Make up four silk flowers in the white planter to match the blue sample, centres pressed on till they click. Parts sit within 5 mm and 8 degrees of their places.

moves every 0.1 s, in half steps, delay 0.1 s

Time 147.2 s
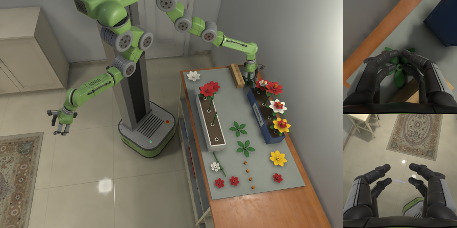C557 R354774403443578475460500592040t518472646i518528647m482528647r482472647e440730476 L651817528527594479438501422004t518510645i518490645m482485646r482514646e561731548

hold
hold
hold
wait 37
L498480501
L498460501
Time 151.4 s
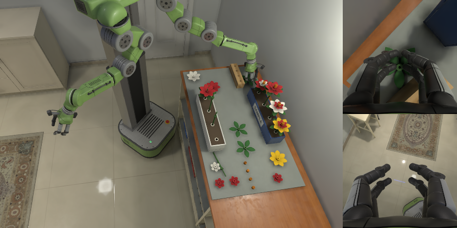C557 R354774403443578475460500592040t518472646i518528647m482528647r482472647e440730476 L651817528527594479438500422004t518510645i518490645m482485646r482514646e561731548

L502440503
L501432502
L483448480
L460474454
L448496438e455526476
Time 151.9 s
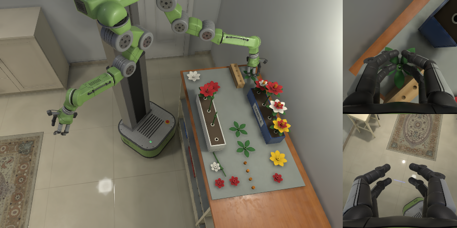C557 R354774403443578475460500592040t518472646i518528647m482528647r482472647e440730476 L650803527528594479438501421004t518510645i518490645m482485646r482514646e557730548

L448506434e458528477
L446512435e460526477
L446514435
L449514435
L449514435
